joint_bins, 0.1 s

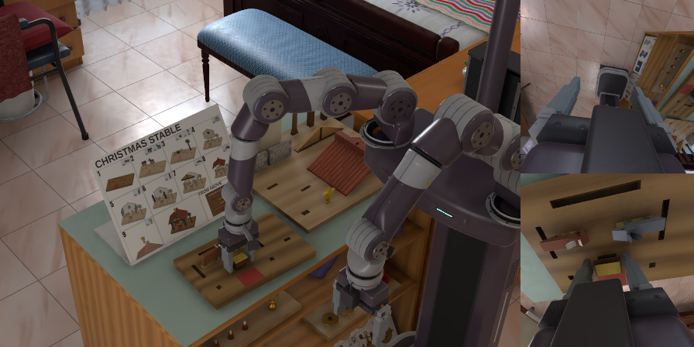R joints 23 73 0 99 -7 8 78, 416 -345 45, -1 -2 -100, -100 7 1, 58. L joints -6 43 -3 96 0 44 6, 511 144 293, 0 0 -100, 0 -100 0, 94. Torso joints 829. Base. Camera 1380 829 1523, -52 -59 -62, -75 66 0

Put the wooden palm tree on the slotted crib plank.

128 124 128 131 129 129 127 157 128 128 128 128 128 128 128 255 128 128 128 128
